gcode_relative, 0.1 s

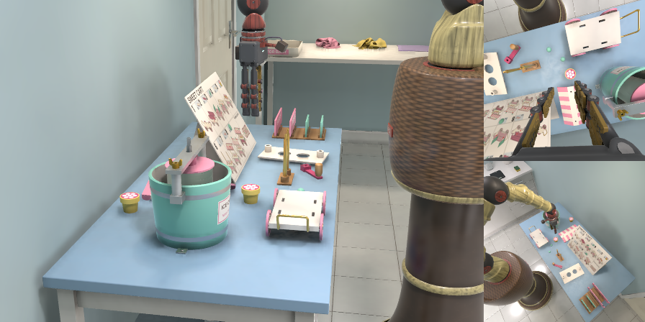R 583 44 271, -2 1 -100, 31 95 0, 46. Base. Camera 543 1639 662, 4 -94 -33, -100 -5 0

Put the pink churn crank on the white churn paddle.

G91 G1 X-13.0 Y-12.8 Z-0.1 A0.0 B0.8 C7.8 S46.1
